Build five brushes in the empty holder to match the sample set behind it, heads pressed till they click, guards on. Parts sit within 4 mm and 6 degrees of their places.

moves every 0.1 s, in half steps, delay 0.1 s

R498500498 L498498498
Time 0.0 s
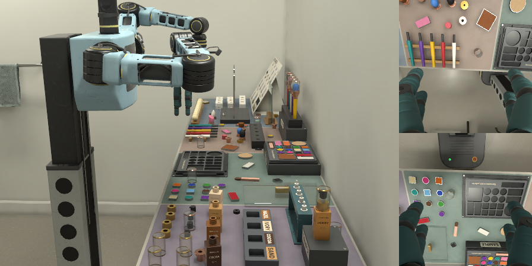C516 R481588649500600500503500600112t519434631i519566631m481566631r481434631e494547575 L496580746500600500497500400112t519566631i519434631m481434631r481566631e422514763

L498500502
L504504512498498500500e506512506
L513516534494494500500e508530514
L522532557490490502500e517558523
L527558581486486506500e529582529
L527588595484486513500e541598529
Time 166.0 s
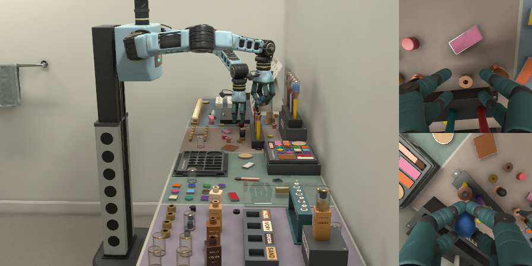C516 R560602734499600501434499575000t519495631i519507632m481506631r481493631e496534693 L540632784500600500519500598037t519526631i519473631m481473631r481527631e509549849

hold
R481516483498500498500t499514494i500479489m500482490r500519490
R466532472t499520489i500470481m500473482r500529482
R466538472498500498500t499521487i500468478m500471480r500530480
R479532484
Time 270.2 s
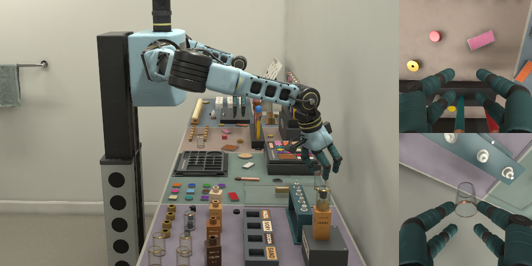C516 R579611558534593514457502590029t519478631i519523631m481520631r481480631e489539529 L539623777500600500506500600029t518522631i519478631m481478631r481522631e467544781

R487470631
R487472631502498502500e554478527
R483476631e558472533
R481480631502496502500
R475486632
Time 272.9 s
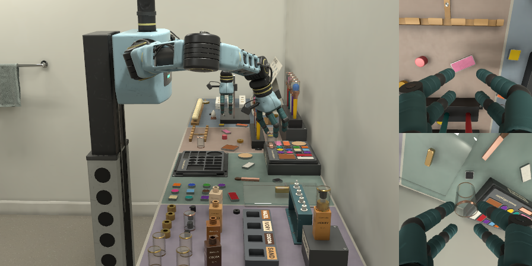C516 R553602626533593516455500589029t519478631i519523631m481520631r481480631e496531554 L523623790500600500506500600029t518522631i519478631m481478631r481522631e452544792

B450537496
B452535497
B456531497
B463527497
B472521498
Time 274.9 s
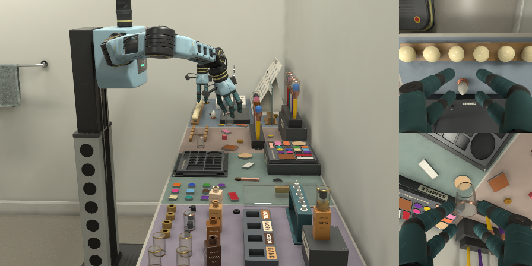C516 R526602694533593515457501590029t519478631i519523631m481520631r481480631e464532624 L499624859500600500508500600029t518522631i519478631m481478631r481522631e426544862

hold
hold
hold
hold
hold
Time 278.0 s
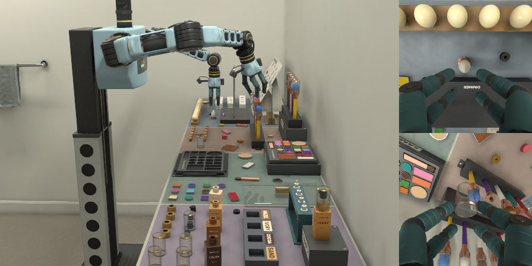C516 R553589724531594516456499590029t519478631i519523631m481520631r481480631e486529657 L514628856500600500507500600029t518522631i519478631m481478631r481522631e442545861

hold
R511498517
R525500536500500502500
R530502546
R527504542
R516512527
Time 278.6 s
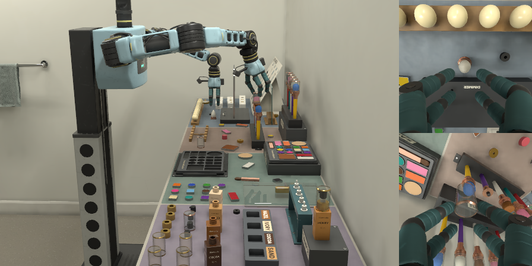C516 R557589729530594516456498590029t519478631i519523631m481520631r481480631e487531663 L514628856500600500507500600029t518522631i519478631m481478631r481522631e442545861

R505522510
R498528500
R498532496e502512506
R498534498e503512508
R498534498e503510508
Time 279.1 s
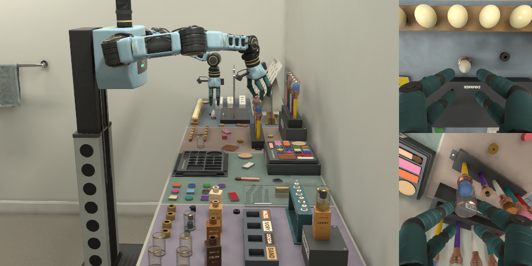C516 R559595732530594516456498590029t519478631i519523631m481520631r481480631e489534668 L514628856500600500507500600029t518522631i519478631m481478631r481522631e442545861

R498534498e502516506
R498534498t500501500
R496524498i500499500
Rt500499500i500501500m500501500r500499500
Rt500497500i500504500m500504500r500496500
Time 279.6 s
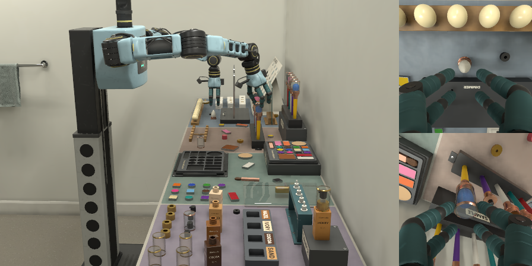C516 R559602732530594516456498590029t519478631i519523631m481520631r481480631e489536669 L514628856500600500507500600029t518522631i519478631m481478631r481522631e442545861

Rt500494500i500506500m500506500r500494500
Ri500505500m500506500r500494500
Rt500497500i500501500
hold
hold
Rm500501500
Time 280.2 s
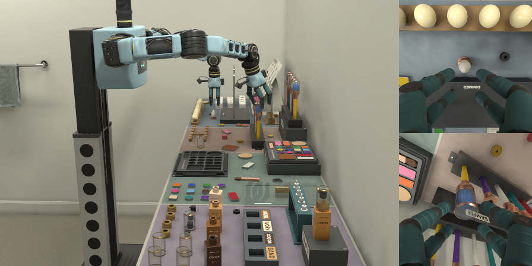C516 R559602732530594516456498590039t519473631i519528631m481527631r481473631e489537669 L514628856500600500507500600029t518522631i519478631m481478631r481522631e442545861

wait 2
R487476493
R473454488
R443452485
R411468485498502500500
R385498489e481468443
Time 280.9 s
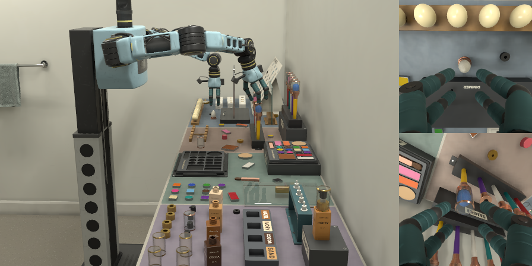C516 R553596730530594516456498590039t519473631i519528631m481527631r481473631e488533664 L514628856500600500507500600029t518522631i519478631m481478631r481522631e442545861

R373524492e482474451
R372548500e487488465
R374566506e492500477
R381580512
R385588515
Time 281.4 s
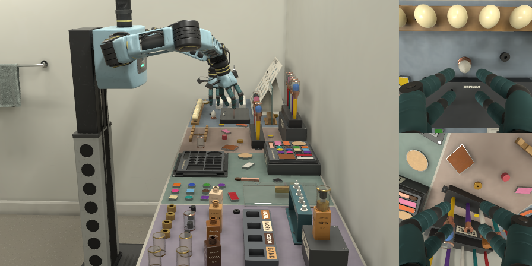C516 R525605731531594515457500590039t519473631i519527631m481527631r481473631e484529653 L514628856500600500507500600029t518522631i519478631m481478631r481522631e442545861

R389590515 L498498498
R393588517
R401578514
R416562509500500500500
R444538504
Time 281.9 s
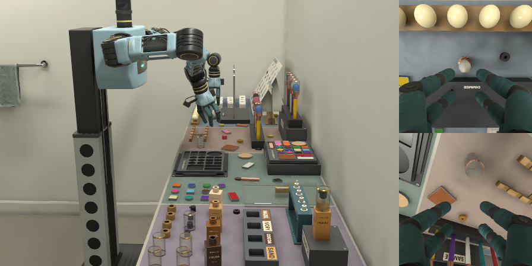C516 R503623734531594515457500590039t519473631i519527631m481527631r481473631e487537657 L514628856500600500507500600029t518522631i519478631m481478631r481522631e442545861

R472516500
hold
hold
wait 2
B498497502
B496494503
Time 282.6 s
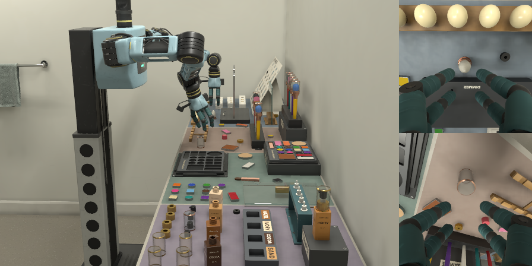C516 R500625734531594515457500590039t519473631i519527631m481527631r481473631e487538658 L514628856500600500507500600029t518522631i519478631m481478631r481522631e442545861

B497495503
hold
hold
hold
hold
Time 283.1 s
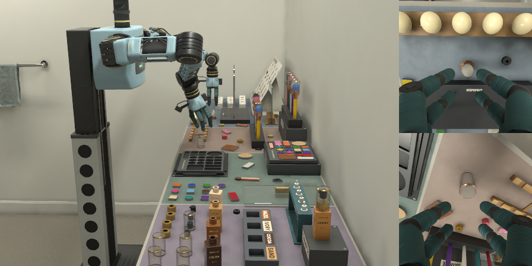C516 R499625733531594515456500590039t519473631i519527631m481527631r481473631e487538657 L512628855500600500507500600029t518522631i519478631m481478631r481522631e440545860

hold
hold
hold
hold
hold
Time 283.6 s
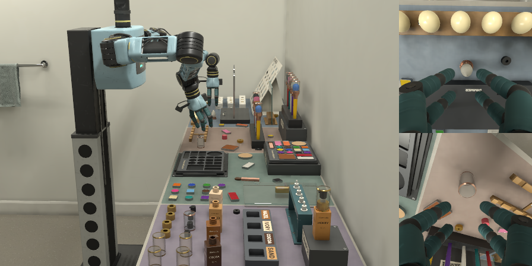C516 R499625733531594515456500590039t519473631i519527631m481527631r481473631e487538657 L512628855500600500507500600029t518522631i519478631m481478631r481522631e440545860

L500524502
L500550502
L498568502
L500570500500500500500
L498566498
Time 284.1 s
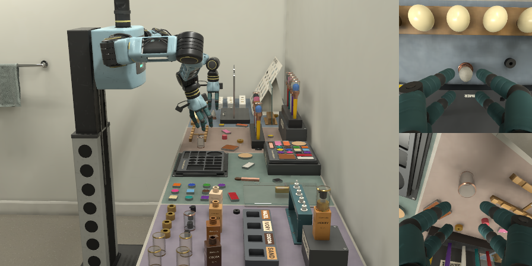C516 R499625733531594515456500590039t519473631i519527631m481527631r481473631e487538657 L512635855500600500507500600029t518522631i519478631m481478631r481522631e443546859

L498558498
L496536498
L496516498
hold
Lt500495500i500504500m500505500r500496500
